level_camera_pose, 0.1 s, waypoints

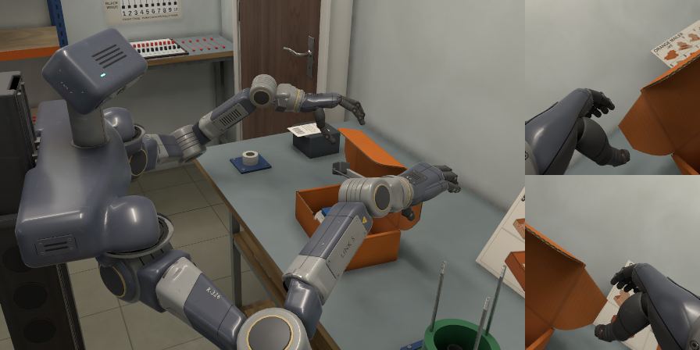R 322 528 892, 42 79 45, 67 -60 43, 74, tips 15 2 124, 21 91 125, 4 91 125, -13 92 121, -28 93 108. L 215 527 1241, 60 79 -12, -80 60 -4, 74, tips 14 -3 124, 21 -91 125, 4 -92 125, -13 -92 122, -28 -93 108. Base. Camera 727, 0 47 88, 100 0 0
R581632473542579545567440543074t500500500i500500500m500500500r500500500l500500500 L554632560560579488420560496074t500500500i500500500m500500500r500500500l500500500 B500500500

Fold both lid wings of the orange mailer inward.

R591633476544578545567438541074i500499500 L564633564561578488421561496074m500501500l500501500
